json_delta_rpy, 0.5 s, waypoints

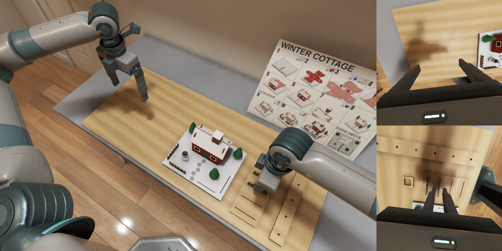R 515 -43 71, 0 1 -100, -99 -15 0, 22. L 457 488 177, 0 0 -100, 15 -99 0, 128. Base. Camera 212 -34 759, 39 38 -84, 67 -74 -2

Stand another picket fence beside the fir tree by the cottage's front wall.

{"right": {"position": {"x": 0.1, "y": -0.7, "z": -31.5}, "rotation": {"roll": -0.6, "pitch": -0.2, "yaw": 0.3}}, "left": {"position": {"x": 0.0, "y": 0.1, "z": -0.1}}, "base": {"forward": -0.1, "left": 0.2, "turn_left": 0.0}}
